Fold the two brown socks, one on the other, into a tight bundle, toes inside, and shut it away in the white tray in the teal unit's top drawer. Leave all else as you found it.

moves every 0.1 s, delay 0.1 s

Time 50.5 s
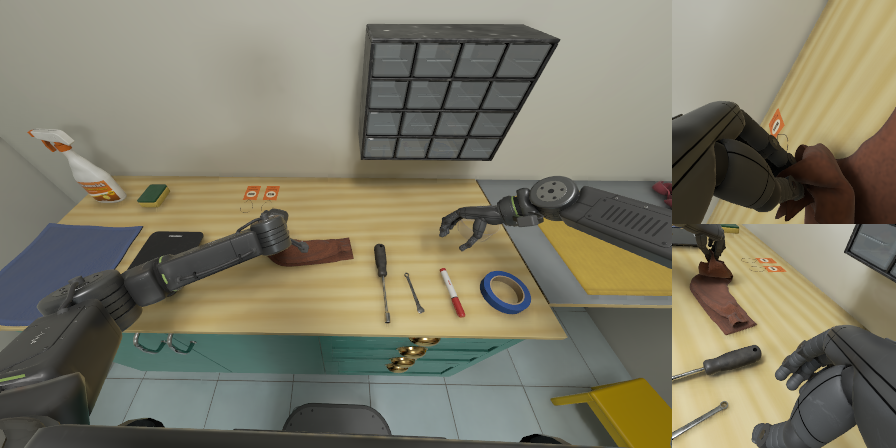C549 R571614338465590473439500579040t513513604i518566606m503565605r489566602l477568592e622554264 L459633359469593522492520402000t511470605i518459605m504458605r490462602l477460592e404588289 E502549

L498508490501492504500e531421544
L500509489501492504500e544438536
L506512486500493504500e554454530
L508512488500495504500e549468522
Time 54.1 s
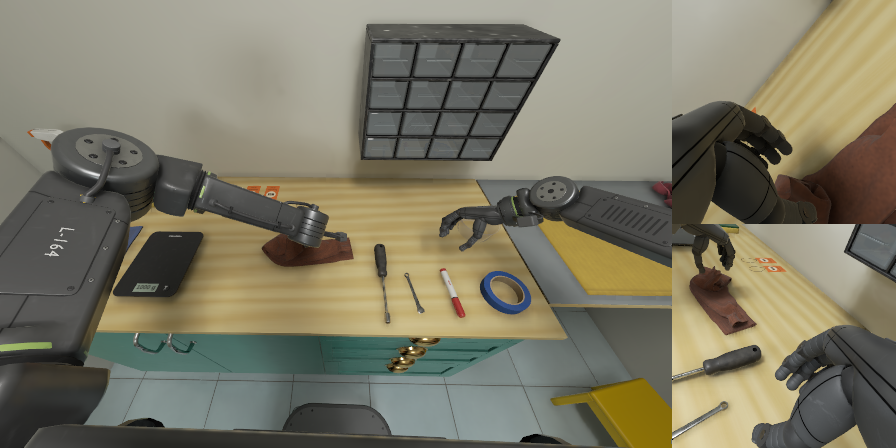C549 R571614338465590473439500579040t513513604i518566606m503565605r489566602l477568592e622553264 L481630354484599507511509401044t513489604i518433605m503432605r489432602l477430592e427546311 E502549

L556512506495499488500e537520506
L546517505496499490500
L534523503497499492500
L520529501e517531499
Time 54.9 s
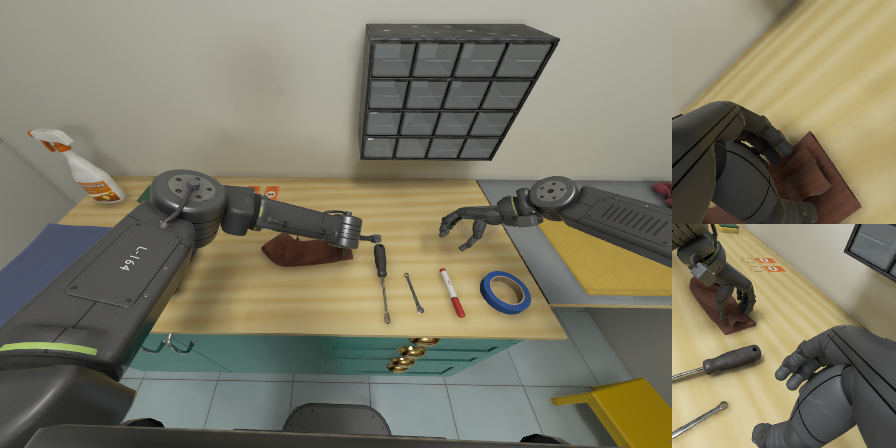C549 R570614337465590473439500579040t513513604i518566606m503565605r489566602l477568592e621553264 L504645356500600500513500401044t513489604i518433605m503432605r489432602l477430592e443563312 E502549

L499510499e502509498
L499505499
hold
hold
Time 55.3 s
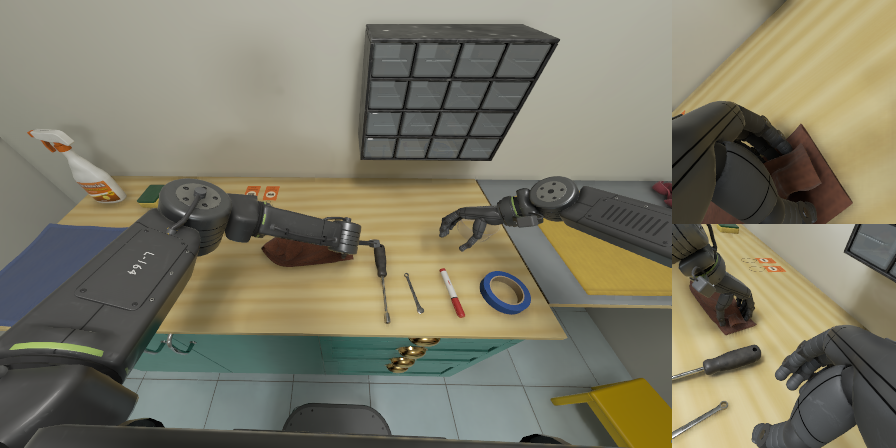C549 R570614337465590473439500579040t513513604i518566606m503565605r489566602l477568592e621553264 L504648356500600500513500401044t512489604i518433605m503432605r489432602l477430592e444566312 E502549

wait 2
Lt500494500i500505500m500504500r500505500l500504500
Lm500505500l500505500
Lt500494500i500505500r500505500l500505500
Lt500495500i500505500m500505500r500505500l500505500
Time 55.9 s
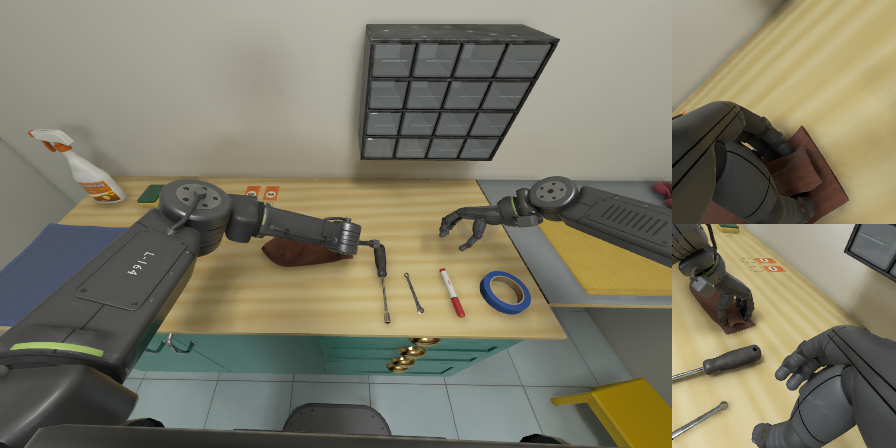C549 R570614338465590473439500579040t513513604i518566606m503565605r489566602l477568592e621553264 L504648357500600500513500401036t512484605i518436605m503436605r489436602l477434592e444567312 E502549

Lt500496500i500505500m500505500r500505500l500505500
Lt500496500i500505500r500505500l500505500
Lt500496500i500506500m500505500r500505500l500505500
Lt500495500i500506500m500505500r500506500l500505500
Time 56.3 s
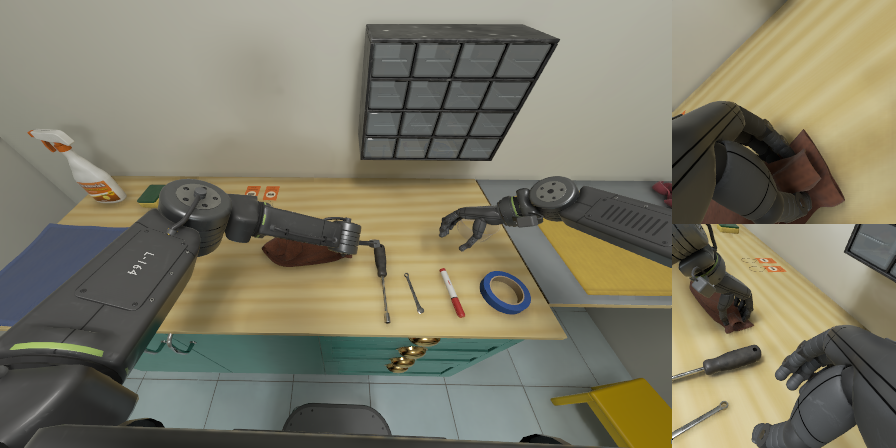C549 R570614338465590473439500579040t513513604i518566606m503565605r489566602l477568592e621553264 L504648357500600500513500401027t512480605i518441606m503441605r489442602l477440592e444567312 E502549

Lt500495500i500506500r500506500l500505500
Lt500495500i500506500m500505500r500506500l500505500
Lt500495500i500506500m500505500r500506500l500505500
Lt500494499i500507499m500505500r500506500l500505500
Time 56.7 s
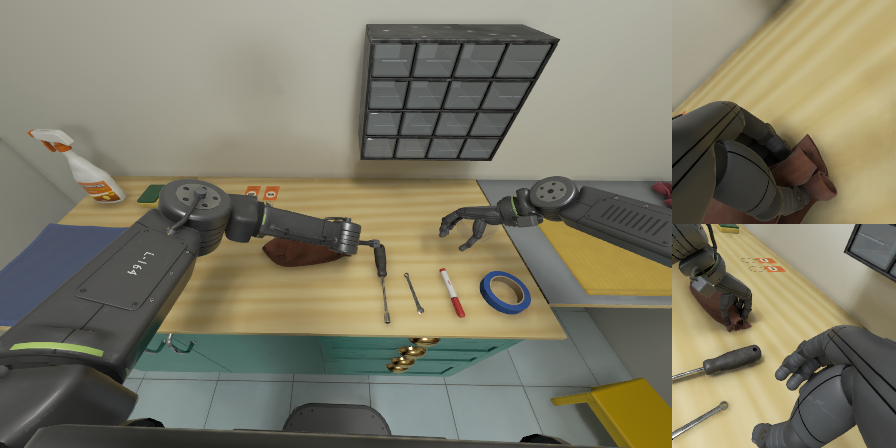C549 R570614338465590473439500579040t513513604i518566606m503565605r489566602l477568592e621553264 L504648357500600500513500401016t512475605i518447606m503447605r489450603l477447592e444567312 E502549

Lt500494499i500507499m500505500r500506500l500505500
Lt500494500i500506500m500505500r500506500l500505500
Li500505500m500505500r500506499l500505500
Lt500493499i500506499m500505500r500506499l500505500
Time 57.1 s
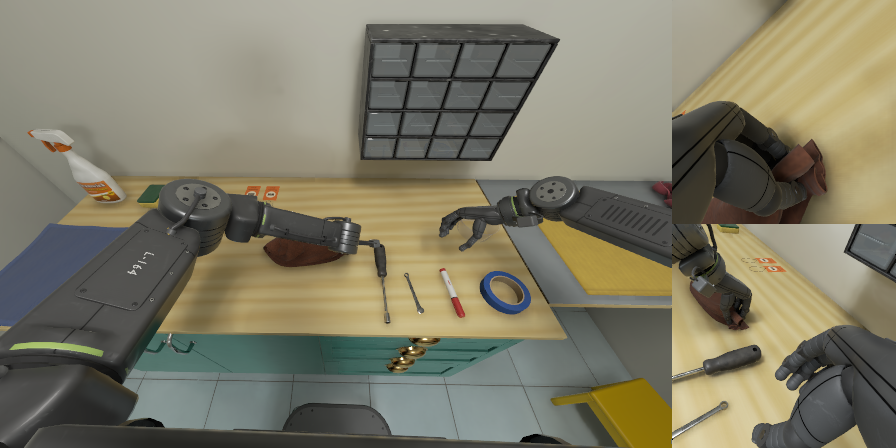C549 R570614338465590473439500579040t513513604i518566606m503565605r489566602l477568592e621553264 L504648357500600500513500401007t512472605i518453606m503452605r489457603l477453592e444567312 E502549

Lt500496499i500507498m500506500l500506500
Li500503499m500506499
Lm500507499
Lt501490498i499503499m501502499
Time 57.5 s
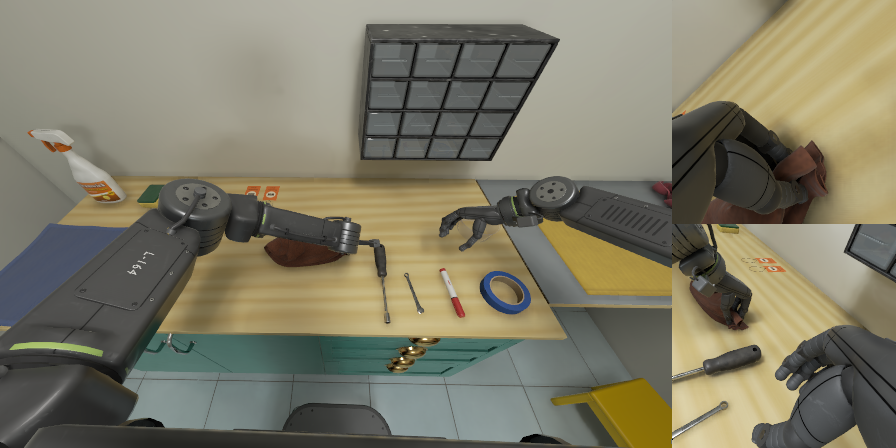C549 R570614338465590473439500579040t513513604i518566606m503565605r489566602l477568592e621553264 L504648357500600500513500401005t512474606i518455606m503456606r489461602l476459592e444566312 E502549

Lt502477492i498511496m501505497
Lt504465483i498518492m501509494
Lt505461479i498521490m501511494
hold
L498500499
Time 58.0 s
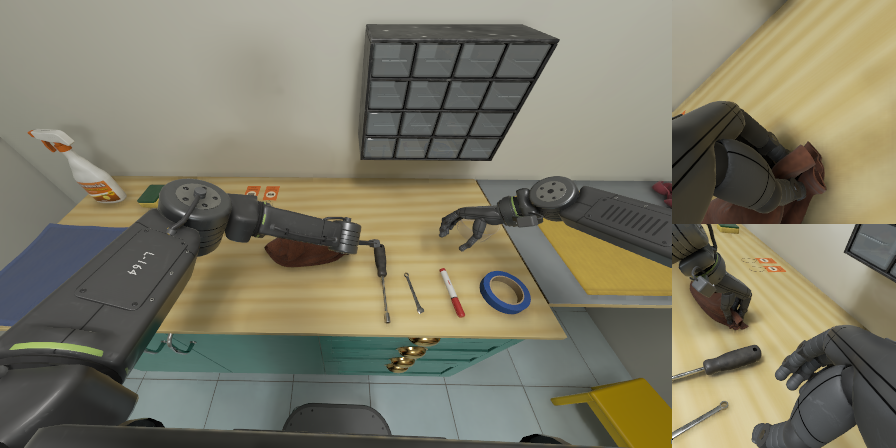C549 R570614338465590473439500579040t513513604i518566606m503565605r489566602l477568592e621553264 L504648357500600500513500401003t512471605i518456606m503456606r489461602l476460592e444567312 E502549

L497495499499500498500t505462479
L494489499498500495500m501512494
L489479499497501490500
L483472498496501485500t505462479i497522489
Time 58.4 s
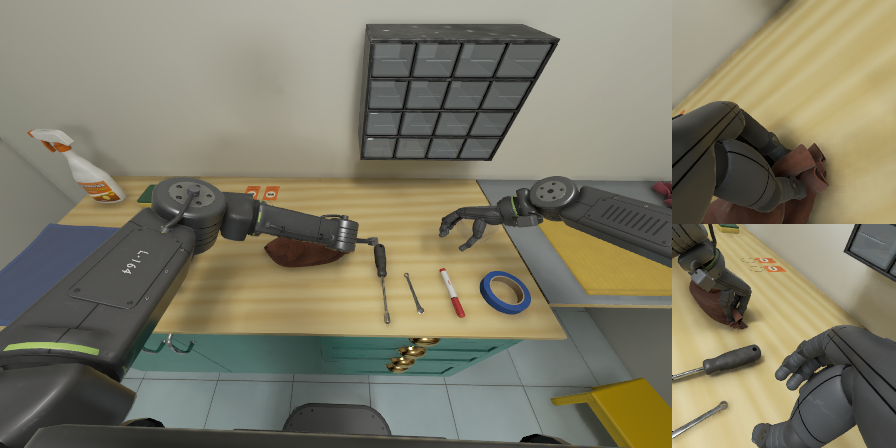C549 R570614337465590473439500579040t513513604i518566606m503565605r489566602l477568592e621553264 L503646356503600499513498401002t512471605i518455606m502456606r489461602l476460592e442566312 E502549

L477467497494502479500e446481493
L472466497492503474500t505461479
L468466497491504471500
L465469497491505469500
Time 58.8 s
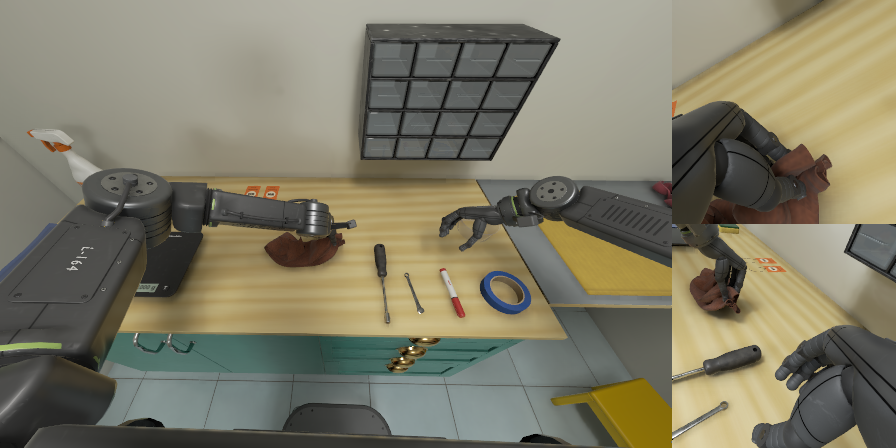C549 R570614337465590473439500579040t513513604i518566606m503565605r489566602l477568592e621553264 L497635356527596491509488401002t513471605i518455606m501457606r489461602l476460592e425560310 E502549

L462474496491507468500m503512494
L460479495492508467500t505461478
L459483496494507468500
L459488498496506469500i497522489
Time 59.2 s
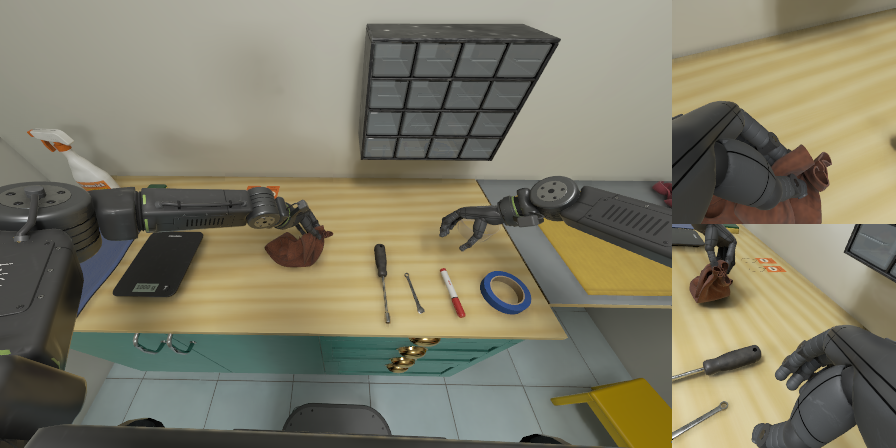C549 R571614337465590473439500579040t513513604i518566606m503565605r489566602l477568592e622553264 L486627354558578477494477403002t514470606i518456606m506457606r489461602l476460592e404558301 E502549

L456494498497505469500
L453502496499505468500
L449510494501504467500
L449517494503502469500
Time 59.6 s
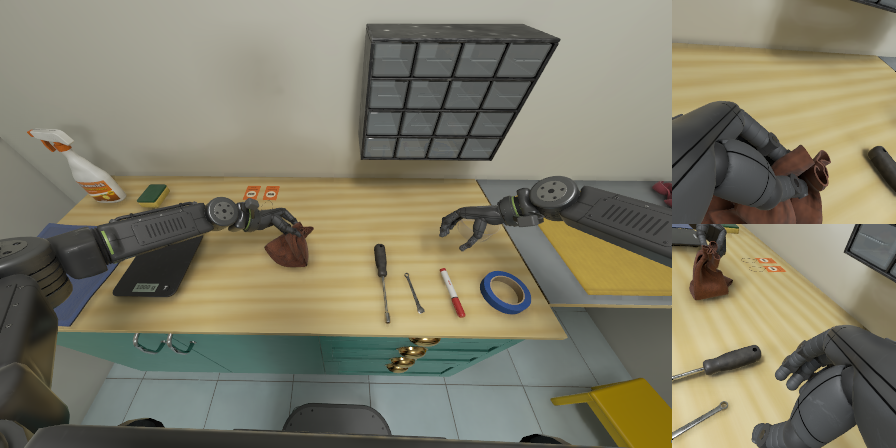C549 R571614337465590473439500579040t513513604i518566606m503565605r489566602l477568592e622553264 L472624353580553471479478405002t514471606i518456606m506457606r489461602l476460592e392570287 E502549

L454522494503500474500e507555469
L463523494503500480500e514546478
L474520495502500487500e515534486
L484515495501500492500e512522493
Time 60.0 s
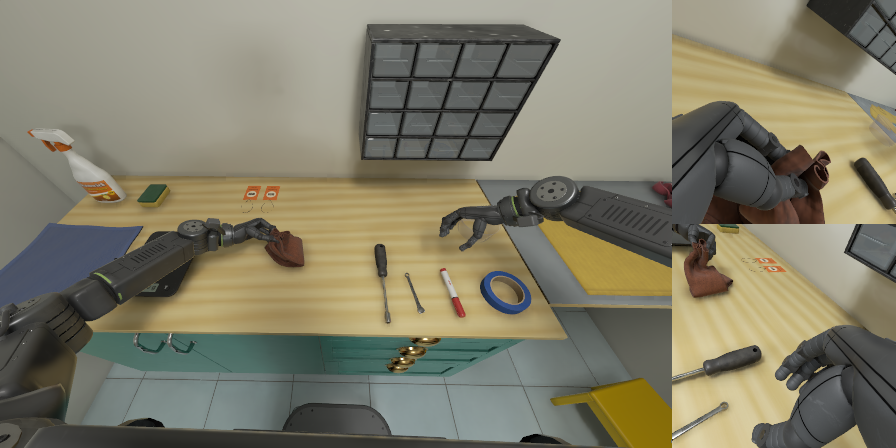C549 R571614338465590473439500579040t513513604i518566606m503565605r489566602l477568592e622553264 L458630352591529471473488404001t514471606i518456606m506457606r489461602l477460592e392589276 E502549

L493508497e507511498
Le504505500
hold
hold
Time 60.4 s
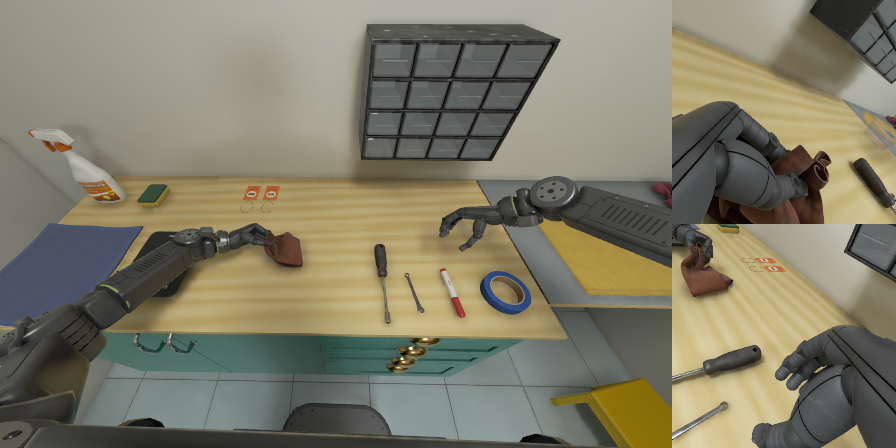C549 R571614338465590473439500579040t513513604i518566606m503565605r489566602l477568592e622553264 L455633351593525471473490404001t514471606i518456606m506457606r489461602l477460592e394594273 E502549

hold
hold
L499500499
L498500500
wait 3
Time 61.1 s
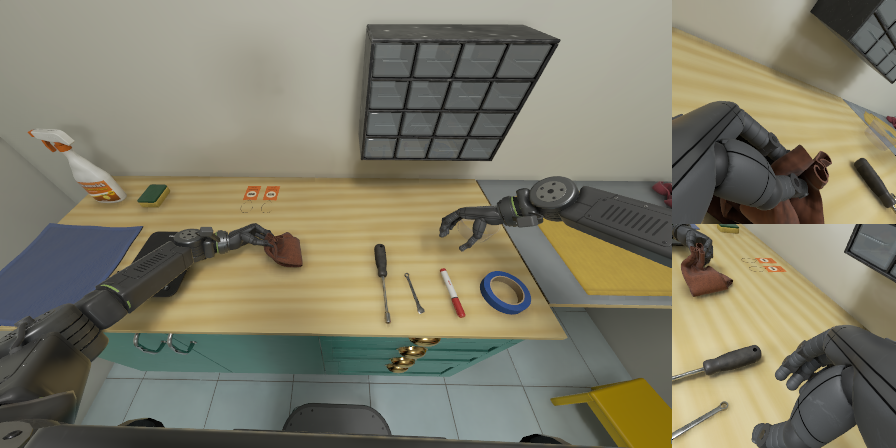C549 R571614338465590473439500579040t513513604i518566606m503565605r489566602l477568592e622553264 L454633351593525471473490404001t514471606i518456606m506457606r489461602l477460592e395595274 E502549

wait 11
L498500498t503462480i497521490
L497500498t501476489i499510495m498504496r499492502l498494501
L496500498t499501498i500490500m498487500r499481502l498479502e502504499
L496499499t498517499i500479500m498478500r499473500l500473500e503505498
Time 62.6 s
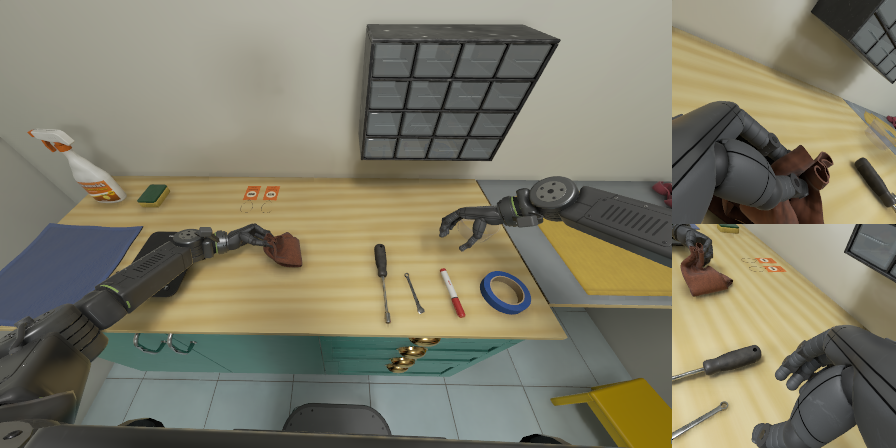C549 R571614338465590473439500579040t513513604i518566606m503565605r489566602l477568592e622553264 L454634351593525471473490404002t514470605i519455606m505455606r488457603l475456593e395595274 E502549

L496499498t499522499i499474499m498481499r501481499e503506498
L495499499i499483499m499486499r502492498l502491498e503504499
L495499498t500508500i499494499r501495499l501495499e503504499
L495499498t500502500i500501500m500497500e503504499
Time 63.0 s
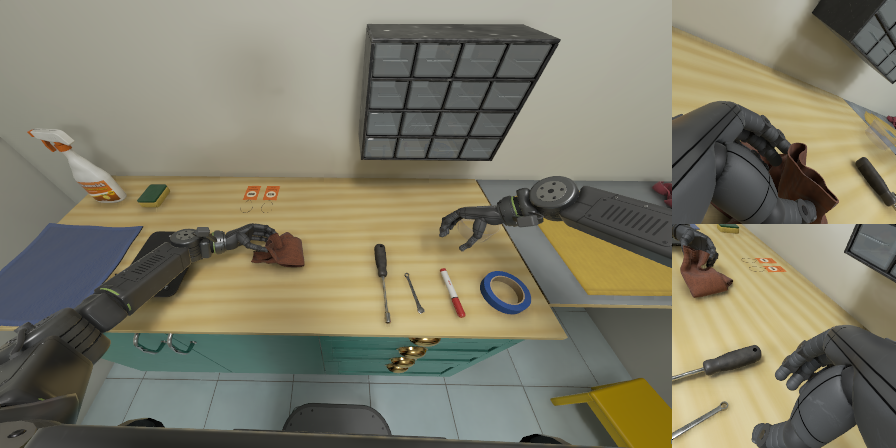C549 R571614338465590473439500579040t513513604i518566606m503565605r489566602l477568592e622553264 L452633351593525471473490404045t513489604i518430605m503433605r489435602l476432592e395596272 E502549

L494499498r500497500
L492499498t500499500i500501500
L486498497
L480497496
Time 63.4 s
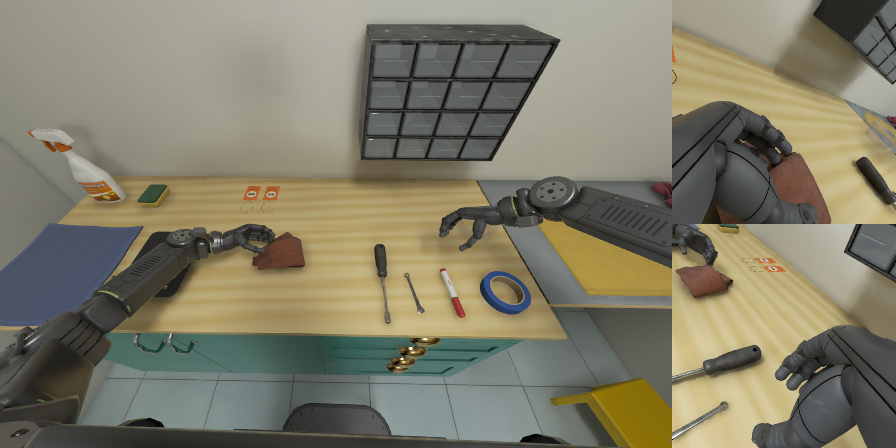C549 R571614338465590473439500579040t513513604i518566606m503565605r489566602l477568592e622553264 L450633351593525471473490404045t513490604i518432605m503432605r489432602l477430592e395597272 E502549

L475495495
L475492493
L477486489
L480480485e484492484
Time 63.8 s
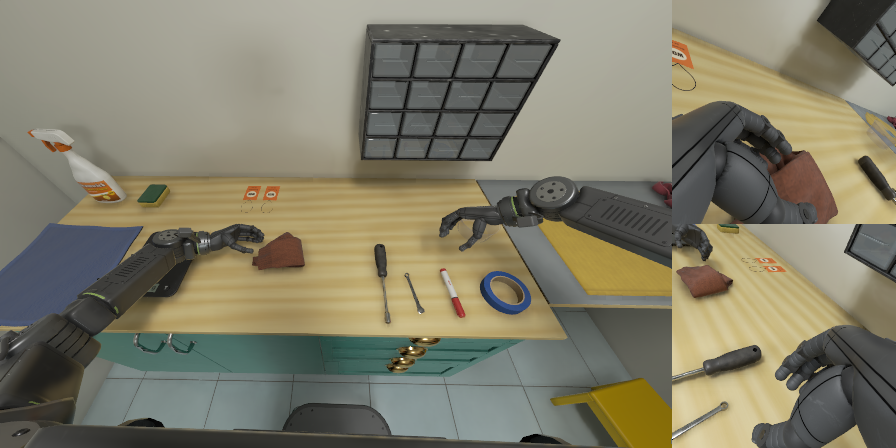C549 R571614338465590473439500579040t513513604i518566606m503565605r489566602l477568592e622553264 L442632349593525471473490404045t513490604i518432605m503432605r489432602l477430592e393595270 E502549

L483475482e482490480
L485475481
L489478484
L493484488
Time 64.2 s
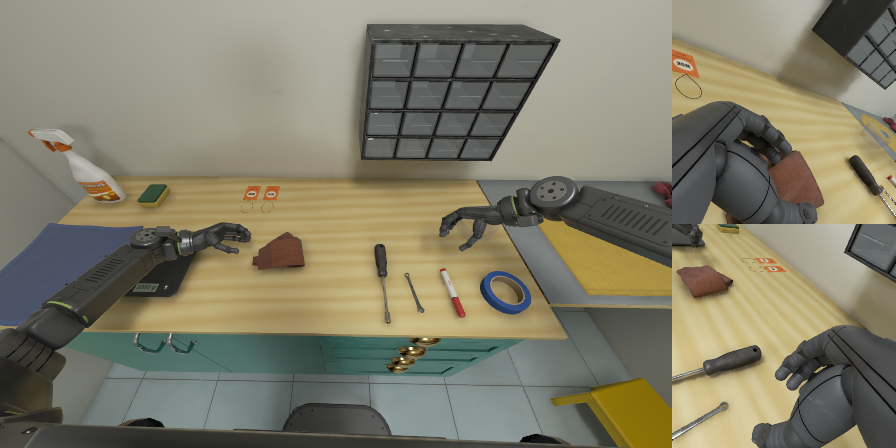C549 R571614338465590473439500579040t513513604i518566606m503565605r489566602l477568592e622553264 L436624344593525471473490404045t513490604i518432605m503432605r489432602l477430592e387592264 E502549

L497491493
hold
hold
hold
hold
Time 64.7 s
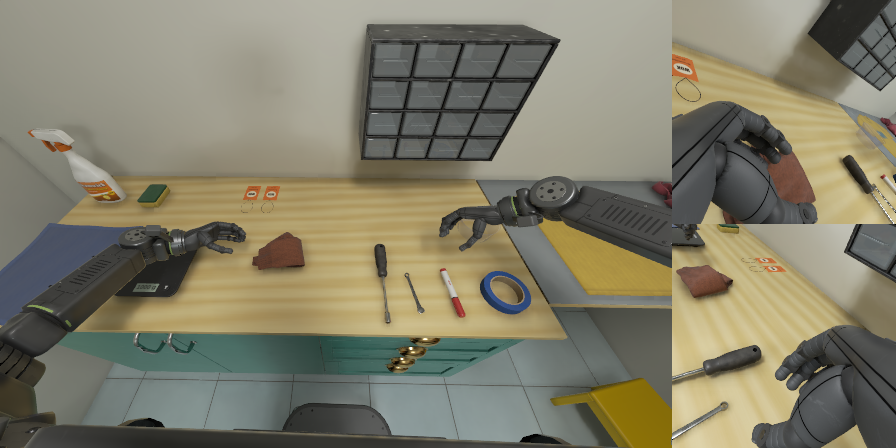C549 R571614338465590473439500579040t513513604i518566606m503565605r489566602l477568592e622553264 L435621342593525471473490404045t513490604i518432605m503432605r489432602l477430592e384589261 E502549

L503499498499502501500
L512498496497506504500
L524497493495511509500
L535497489493516516500
L541497485491519524500
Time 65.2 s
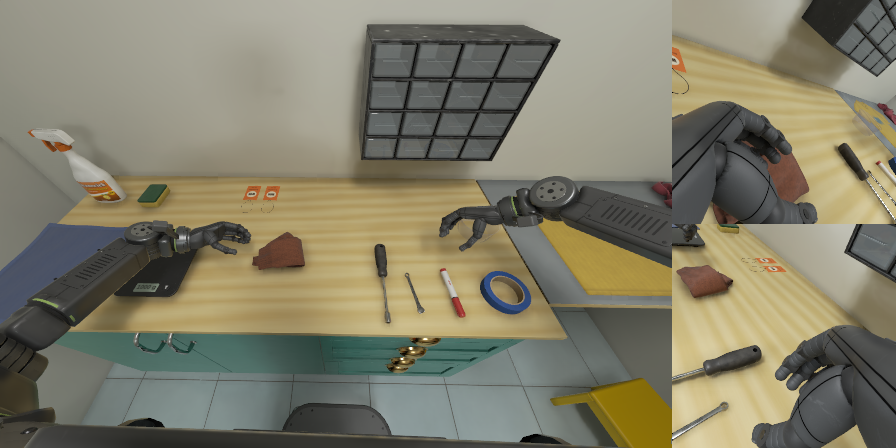C549 R571614338466590473439500579040t513513604i518566606m503565605r489566602l477568592e622553264 L440621340588529463466484407045t513490604i518432605m503432605r489432602l477430592e384588263 E502549

L540498482491519532500
L534498482493516540500e501470530
L523498486497511546500e501464530
L511496493504504550500e501460529
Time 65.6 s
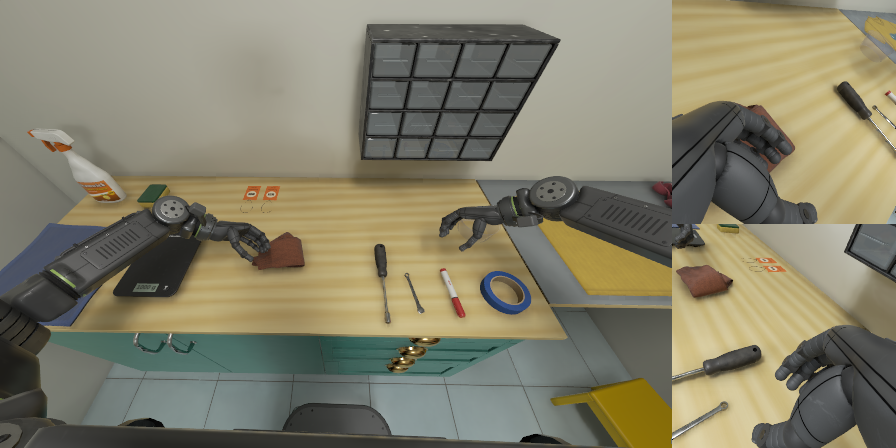C549 R571614338466590473439500579040t513513604i518566606m503565605r489566602l477568592e622553264 L452621334562553442458460418045t513490604i518432605m503432605r489432602l477430592e385582271 E502549

L499491502512497550500e501458525
L491484510521491546500e500458519
L487475517527487539500e500457515
L486469519531486531500e500461510
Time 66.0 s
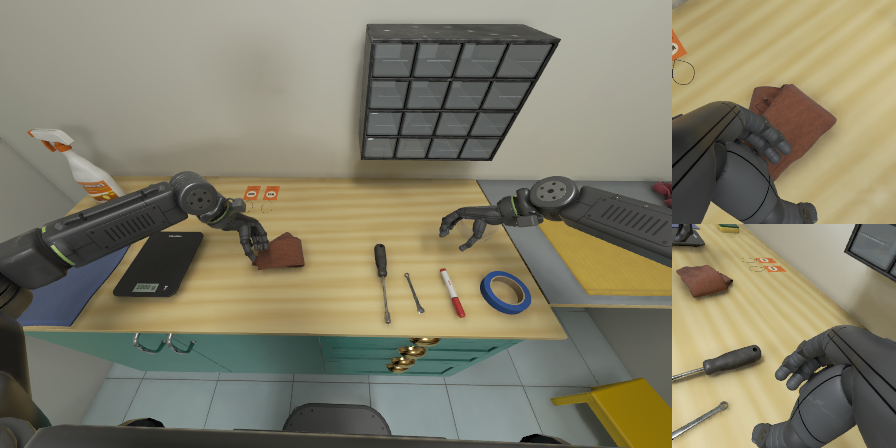C549 R571614338465590473439500579040t513513604i518566606m503565605r489566602l477568592e622553264 L451619335524586454487456411045t513490604i518432605m503432605r489432602l477430592e384568279 E502549

L488465519531487523500e499465506
L491466516529490516500e501472504
L495471512523492510500e499477502
L498480507516495505500e500485501
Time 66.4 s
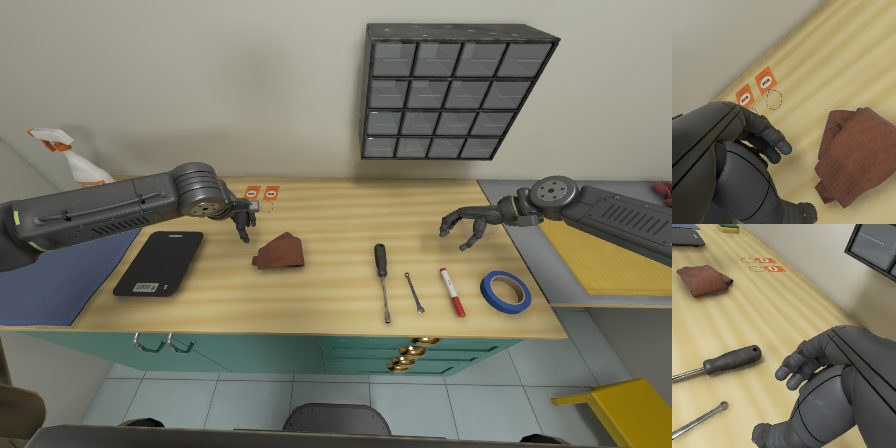C549 R571614338465590473439500579040t513513604i518566606m503565605r489566602l477568592e622553264 L446609343503599489509489401045t513490604i518432605m503432605r489432602l477430592e384555282 E502549

L499489503
hold
L499499499501500500500
L499500499
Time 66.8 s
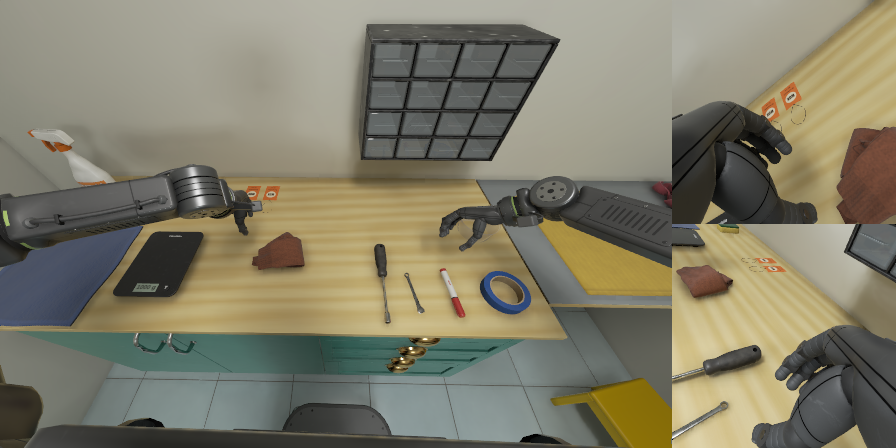C549 R571614338465590473439500579040t513513604i518566606m503565605r489566602l477568592e622553264 L446605345500600500512500401045t513490604i518432605m503432605r489432602l477430592e384551282 E502549

hold
Lt500498500i500502500m500502500r500502500l500501500
L500505499i500501500m500501500r500504500l500505500
L500513499t501487499i500506500m500503500l500504500
L500527499t500497500i500503500m500503500l500502500
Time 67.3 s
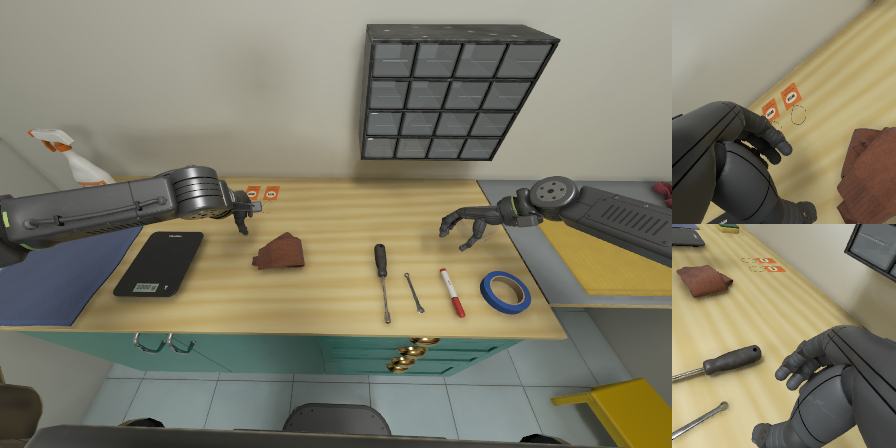C549 R571614338465590473439500579040t513513604i518566606m503565605r489566602l477568592e622553264 L446605345500600500512500401043t513488604i518433605m504433605r489434602l477432592e384552281 E502549

L499540499t500490499i500506500m500504500l500501500
L499549499t499503500i500500499m500502500
L499553498i500499500
L499554498t500505501e508520507
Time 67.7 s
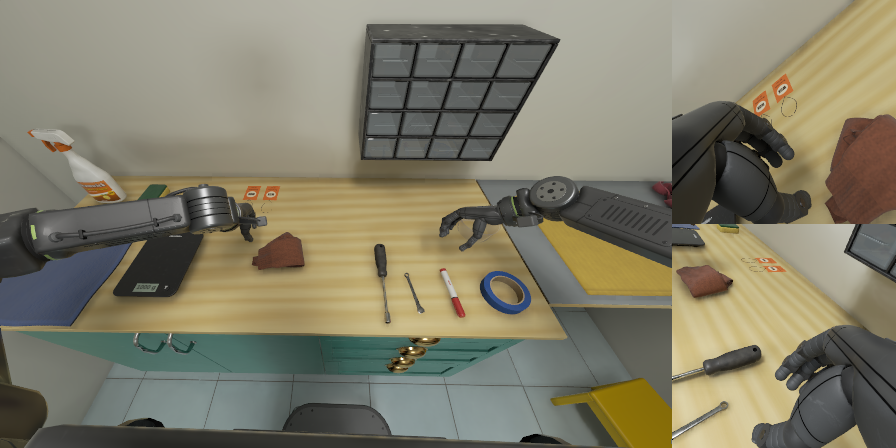C549 R571614338465590473439500579040t513513604i518566606m503565605r489566602l477568592e622553264 L446617345500600500512500401030t513480604i518438605m504437605r489436602l477434592e385556282 E502549

L500553498
L500549499
L500543498
L500534498
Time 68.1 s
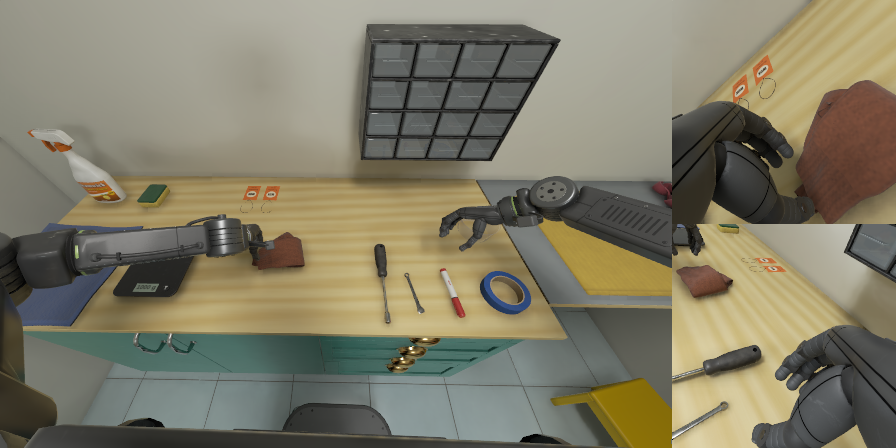C549 R571614338465590473439500579040t513513604i518566606m503565605r489566602l477568592e622553264 L446635345500600500512500401036t513485605i518436605m504437605r489436602l477434592e388564285 E502549

L499526498
L499518499
L499513499
hold
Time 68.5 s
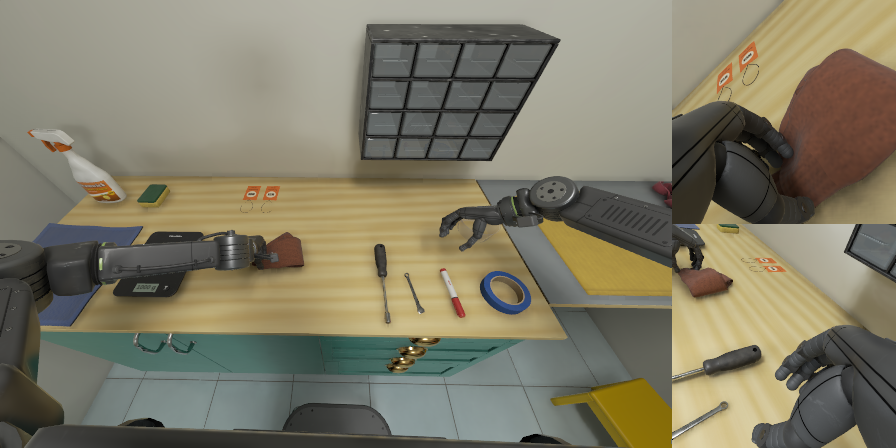C549 R571614338465590473439500579040t513513604i518566606m503565605r489566602l477568592e622553264 L446646345500600500512500401036t513485605i518436605m504437605r489436602l477434592e390569285 E502549

L500503499
hold
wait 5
L500501499t500496500i500504500m500503500r500503500l500503500
L500502499t500494500i500505500m500505500r500505500l500504500
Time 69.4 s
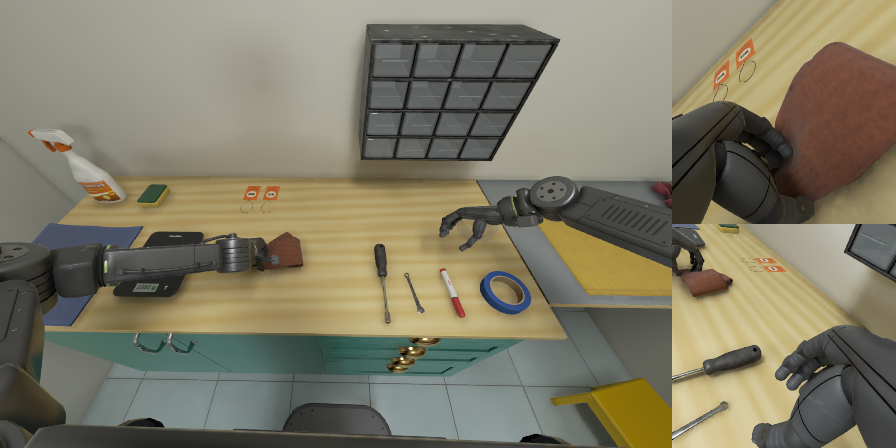C549 R571614338465590473439500579040t513513604i518566606m503565605r489566602l477568592e622553264 L446648345500600500512500401036t513485605i518436605m504437605r489436602l477434592e390570286 E502549

Lt500494500i500505500r500505500l500504500
Lt500495500i500505500m500505500r500505500l500505500
Lt500495500i500505500m500505500r500505500l500505500
Lt500495500i500506500m500505500r500505500l500505500
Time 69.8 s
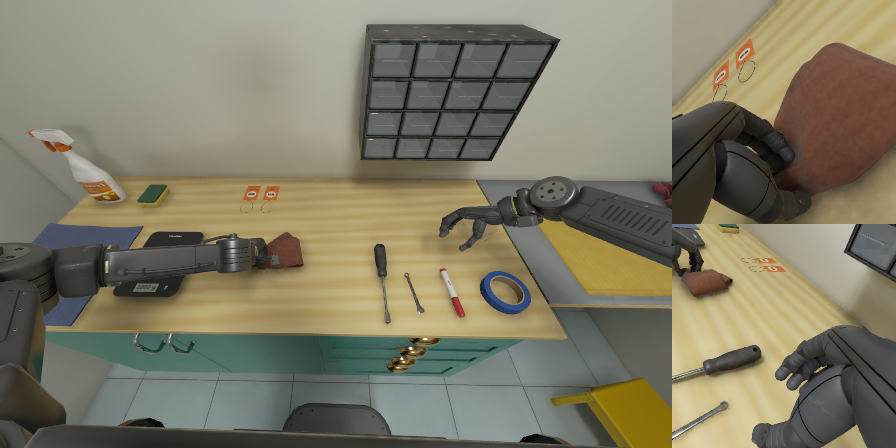C549 R571614338465590473439500579040t513513604i518566606m503565605r489566602l477568592e622553264 L446648345500600500512500401025t513479605i518441605m504442605r489441602l477439592e390570286 E502549

Lt500495500i500506500m500505500r500505500l500505500
Lt500495500i500506500m500505500r500505500l500506500
Lt500494499i500507499m500505500r500505500l500506500
Lt500494499i500507499m500505500r500505500l500506500
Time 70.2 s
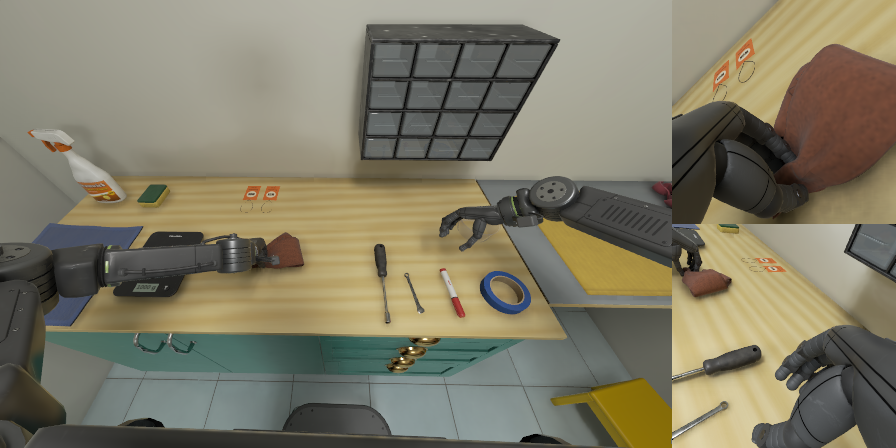C549 R571614338465590473439500579040t513513604i518566606m503565605r489566602l477568592e622553264 L446648345500600500512500401014t513474605i518446606m504448605r489448602l477446592e390570286 E502549

Lt500494500i500507500m500505500r500505500l500506500
Li500506500m500505500r500505500l500506500
Lt500493499i500508499m500506499r500506500l500506500
Lt500497499i500509498m500507499r500506500l500506500
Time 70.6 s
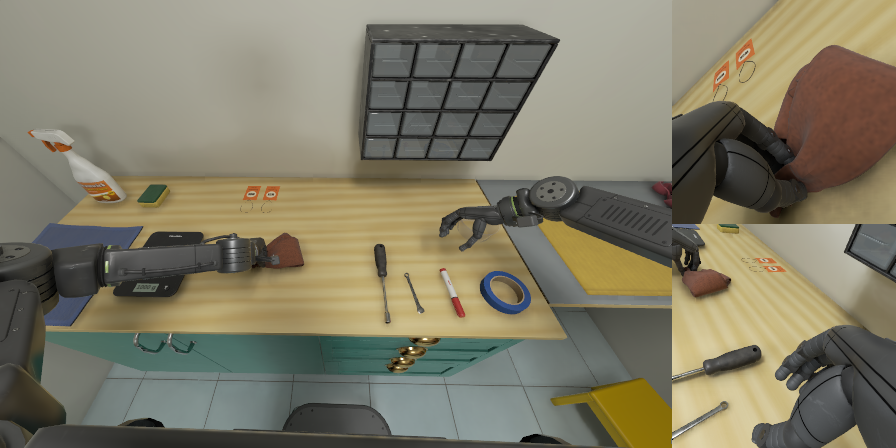C549 R571614338465590473439500579040t513513604i518566606m503565605r489566602l477568592e622553264 L446648345500600500512500401008t513472606i518451607m503451606r489454602l476454592e390570286 E502549

Li500504499m500507499r500506500
L499501499t501487497i499507498m500503499
L499498499t502473490i498513495m500505496
L499494499t504462481i498520490m501508494
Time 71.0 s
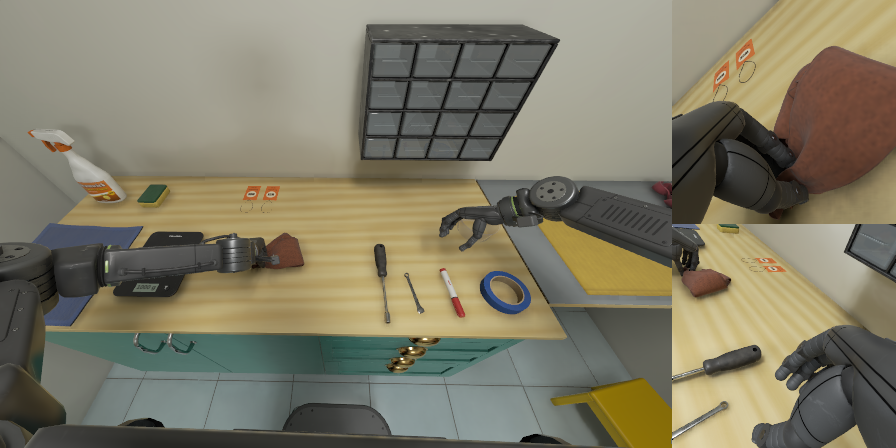C549 R571614338465590473439500579040t513513604i518566606m503565605r489566602l477568592e622553264 L446648345500600500512500401006t512474606i518454606m503455606r489460603l476459592e390570286 E502549

L499486501500501500500t505459478i498522489m501510494
L500478503500502500500e497487501
L500473507500506500500e496483501
L500472512500510500500
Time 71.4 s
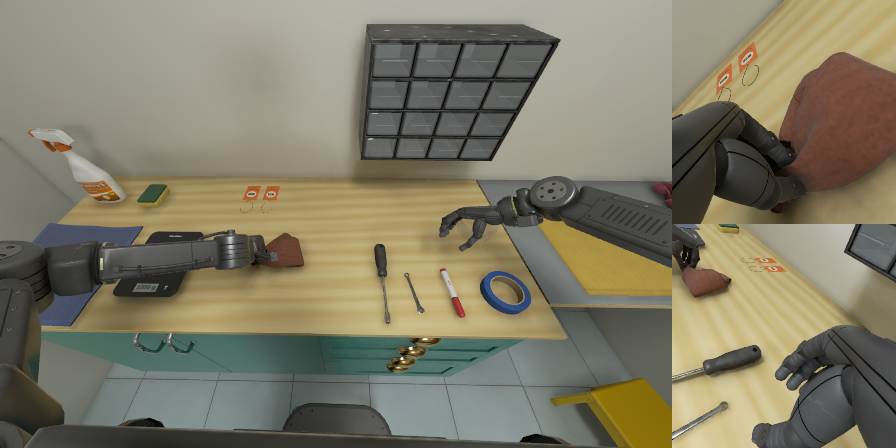C549 R571614338465590473439500579040t513513604i518566606m503565605r489566602l477568592e622553264 L446644345500600500511500401003t512470605i518455606m503454605r489460603l476460592e389568285 E502549

L499477518500514500500
L499482523500517500500
L498491524500516500500t505462478
L498498521501514500500
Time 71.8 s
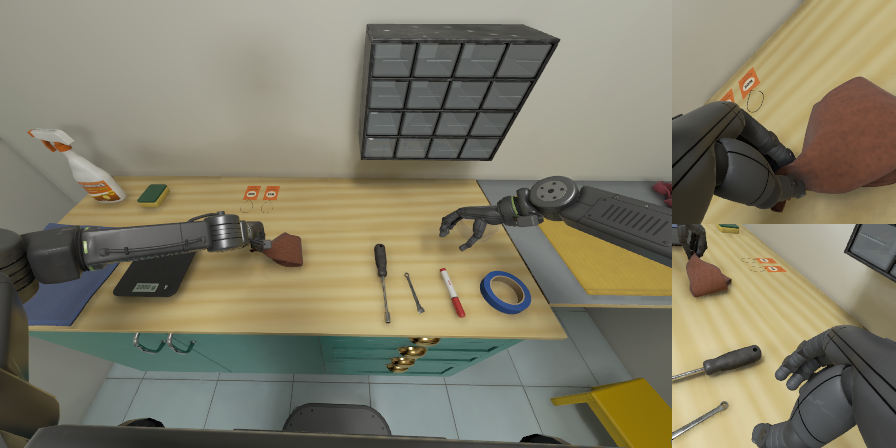C549 R571614338465590473439500579040t513513604i518566606m503565605r489566602l477568592e622553264 L446636351500600500497500400003t513470605i518454606m503454606r489460603l476460592e388563286 E502549

L497506512501509500500
L497510503
L496511497
L497509495
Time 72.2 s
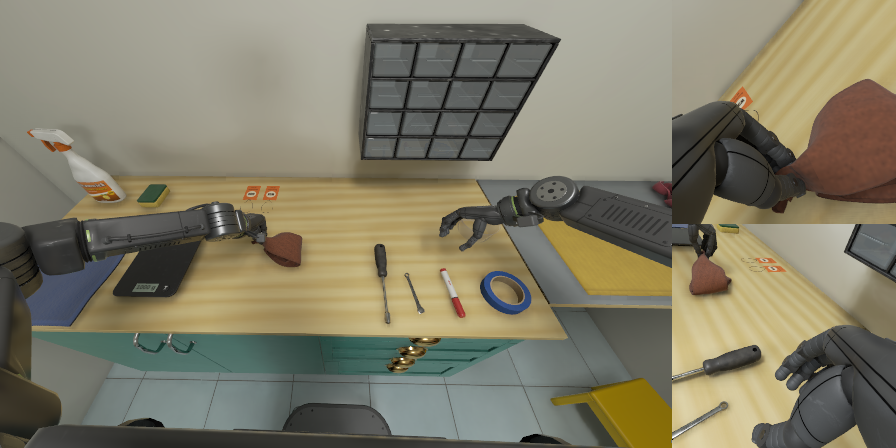C549 R571614337465590473439500579040t513513604i518566606m503565605r489566602l477568592e622553264 L445637356500600500484500401003t513469605i518454606m503454606r489460603l476460592e389562287 E502549

L498505496m501511494
hold
hold
hold
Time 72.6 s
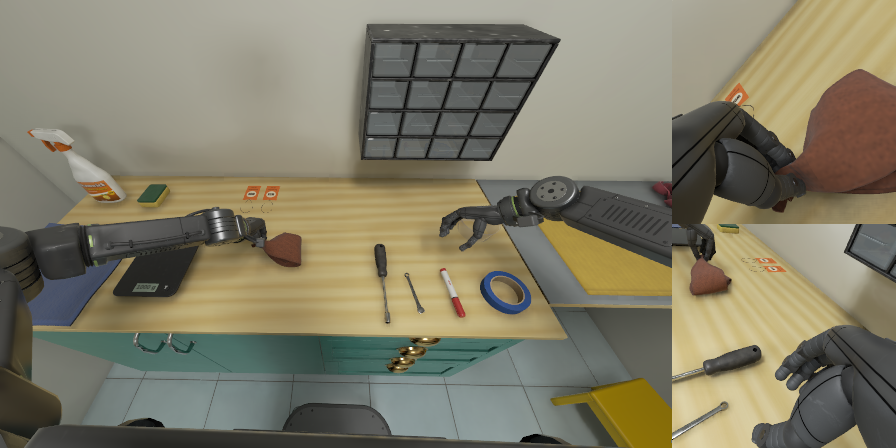C549 R571614338465590473439500579040t513513604i518566606m503565605r489566602l477568592e622553264 L445639355500600500484500401003t513469605i518454606m504454606r489460603l476460592e389563287 E502549

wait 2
Lt503471486i498515494m499505497r500496500l498495501
L500498499t500495497i500495499m499491500r499483502l497484502
Lt500519500i501478500m499479500r499472500l499473501
L499497499t501526500i503479499r500476499l502475499
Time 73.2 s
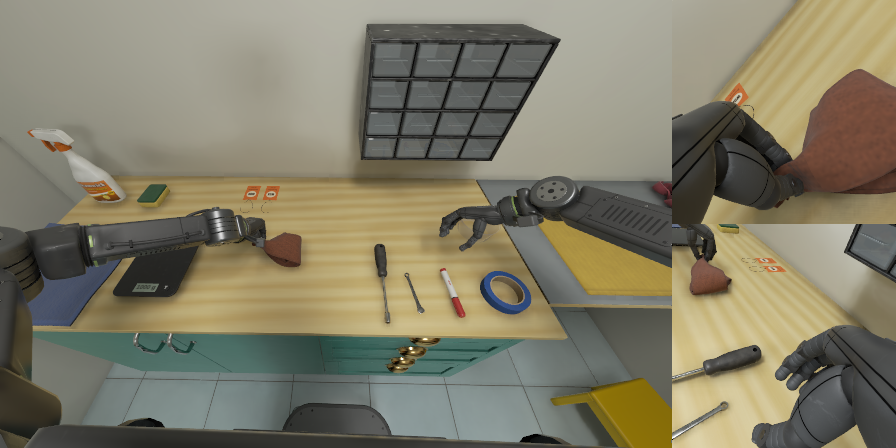C549 R571614338465590473439500579040t513513604i518566606m503565605r489566602l477568592e622553264 L445639355500600500484500401007t512468604i516450606m503448606r488449605l474449594e389563286 E502549

Lt500525499i502480498m500485499r502485498l503484498
L499498499t500511499i500492499
L500498499l501497499
L500498499t500499500i500501500m500499500r500499499
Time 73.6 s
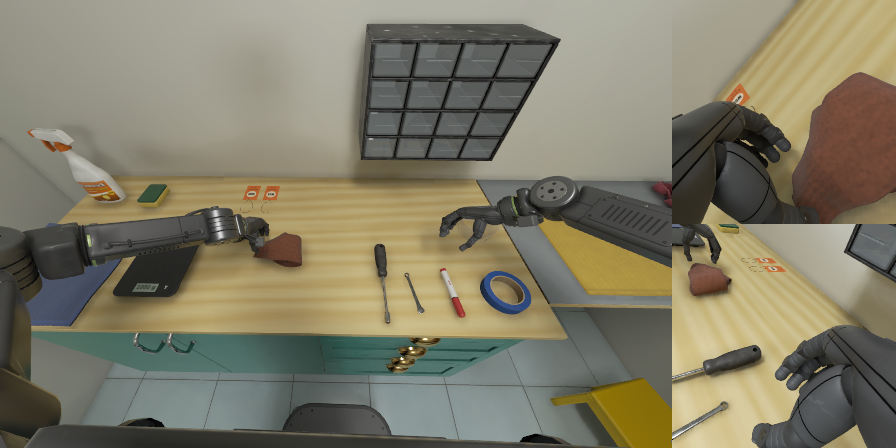C549 R571614338465590473439500579040t513513604i518566606m503565605r489566602l477568592e622553264 L445638355500600500484500401051t513493604i518428605m503430605r490429603l477428592e389563286 E502549

L500497499i500501500
L499494499500501500500
L498490499500503500500
L496483499500507500500e495486497
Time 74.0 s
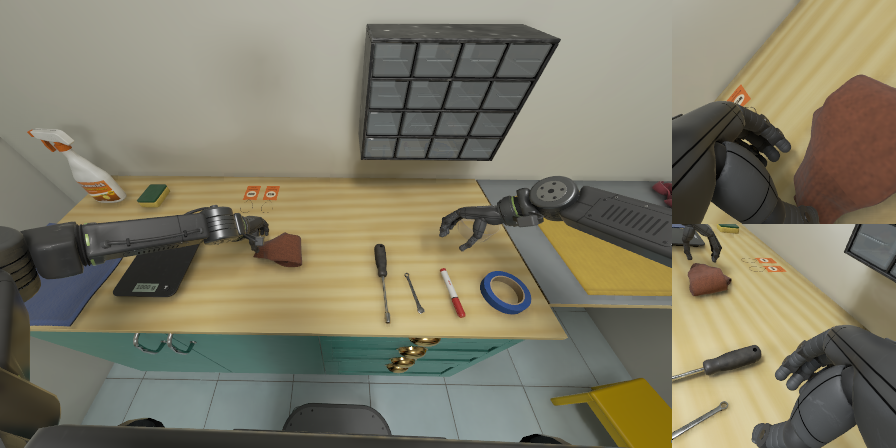C549 R571614338465590473439500579040t513513604i518566606m503565605r489566602l477568592e622553264 L445637355500600500483500401050t513492604i518429605m503429605r490429602l477427592e389563286 E502549

L495478499500511500500
L493476499500516500500
L491479499499520500500
L490484500499525500500
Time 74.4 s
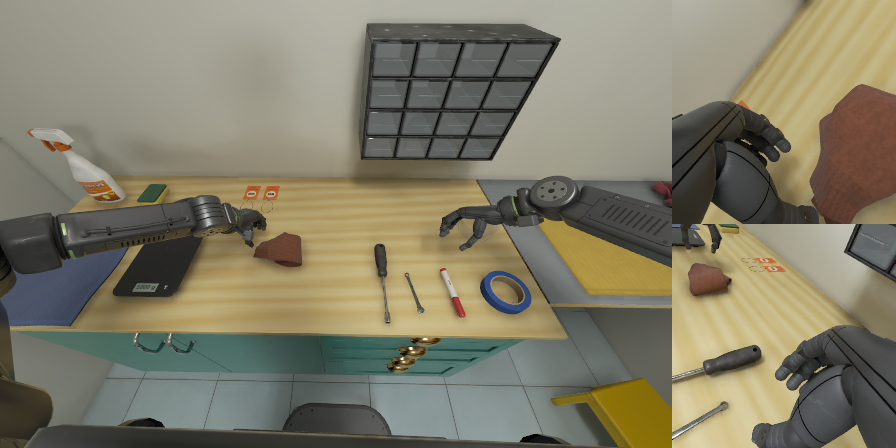C549 R571614338465590473439500579040t513513604i518566606m503565605r489566602l477568592e622553264 L443630355499600500470500405050t513492604i518429605m503429605r490429602l477427592e387558284 E502549

L489488501500527499500
L490491501500529499500
L489493501500530500500
L489493501501530500500
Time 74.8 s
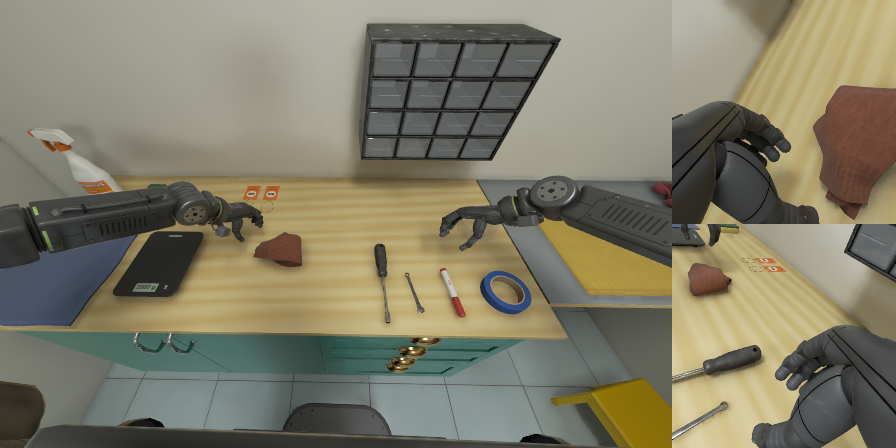C549 R571614338465590473439500579040t513513604i518566606m503565605r489566602l477568592e622553264 L439626356500600499441499419050t513492604i518429605m503429605r490429602l477427592e385553282 E502549

L490493501501531500500
L490493500500531499500
L490493500500531499500
L491493500500530499500
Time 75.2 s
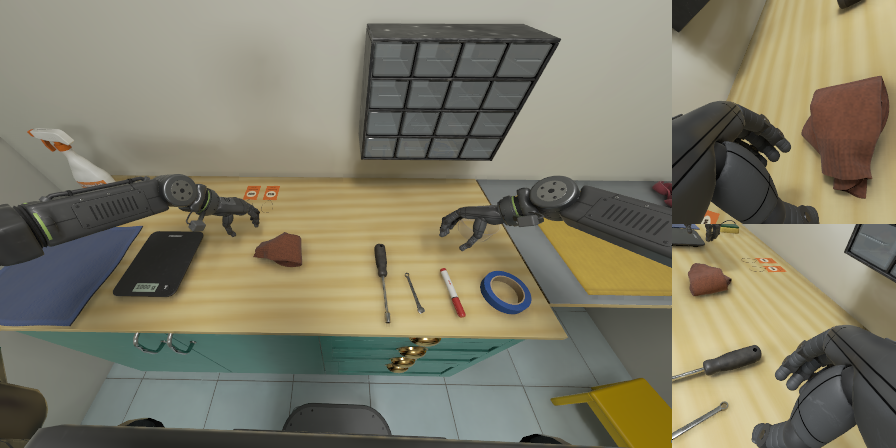C549 R571614338465590473439500579040t513513604i518566606m503565605r489566602l477568592e622553264 L436624357500600500417500445050t513492604i518429605m503429605r490429602l477427592e385555282 E502549

L491493500501528500500e510505512
L493494500500523500500
L495496499500516500500
L498498499500509500500
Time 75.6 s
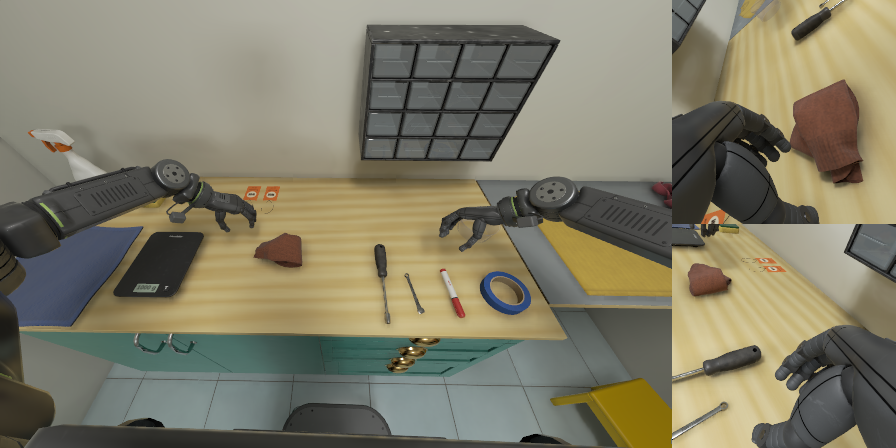C549 R571614338465590473439500579040t513513604i518566606m503565605r489566602l477568592e622553264 L433623357500600500404500473050t513492604i518429605m503429605r490429602l477427592e387558285 E502549

hold
hold
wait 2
Lt500505500i500494499m500498500
Lt500518499i500480496m500487499r500493500l500497499
